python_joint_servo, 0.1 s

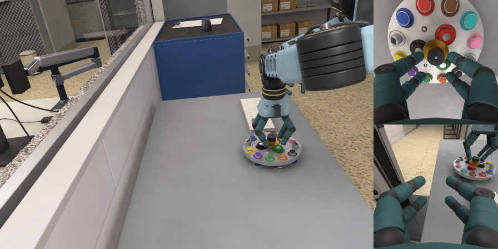R joints -56 51 28 116 130 -86 -19, 215 -250 110, -9 96 -27, 100 9 0, 30, tips 19 -23 131, 19 23 131, -19 23 131, -19 -23 131. L joints 88 18 -108 109 -98 73 -87, 357 7 63, 0 1 -100, -100 -1 0, 34, tips 18 25 131, 19 -25 131, -19 -24 131, -19 25 131. Torso joints 657. Base. Camera 540 767 531, 7 -88 -46, -99 -2 -11
right.servo_j([-0.980, 0.895, 0.492, 2.018, 2.262, -1.497, -0.325])
right.gripper.move(0.030)
right.move_thumb(0.019, -0.023, 0.131)
right.move_index(0.019, 0.023, 0.131)
right.move_middle(-0.019, 0.023, 0.131)
right.move_ring(-0.019, -0.023, 0.131)
left.servo_j([1.540, 0.318, -1.892, 1.898, -1.706, 1.274, -1.526])
left.gripper.move(0.034)
left.move_thumb(0.018, 0.025, 0.131)
left.move_index(0.019, -0.025, 0.131)
left.move_middle(-0.019, -0.024, 0.131)
left.move_ring(-0.019, 0.025, 0.131)
torso.move(0.657)
base.move(0.000, 0.000, 0.000)

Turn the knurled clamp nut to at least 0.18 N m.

right.gripper.move(0.029)
left.servo_j([1.560, 0.327, -1.875, 1.919, -1.685, 1.292, -1.522])
